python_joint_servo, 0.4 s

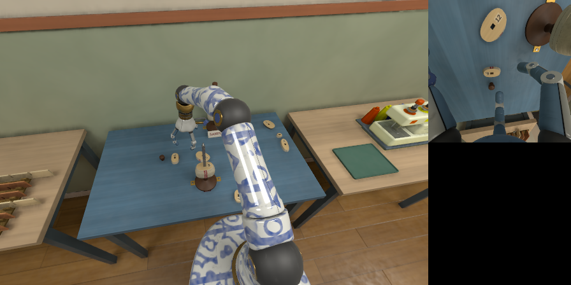R joints -5 57 21 61 -11 69 -128, 608 184 138, -13 9 -99, -85 50 16, 116, tips 0 -111 127, 38 21 147, -38 22 147. Torso joints 541. Base. Camera 17 139 803, 65 -10 -76, -15 -99 0
arm.servo_j([-0.085, 1.000, 0.371, 1.073, -0.192, 1.210, -2.229])
arm.gripper.move(0.116)
arm.move_thumb(0.000, -0.111, 0.127)
arm.move_index(0.038, 0.021, 0.147)
arm.move_middle(-0.038, 0.022, 0.147)
torso.move(0.541)
base.move(0.000, 0.000, 0.000)

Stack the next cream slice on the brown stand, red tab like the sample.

arm.servo_j([-0.222, 1.136, 0.377, 0.895, -0.315, 1.211, -2.396])
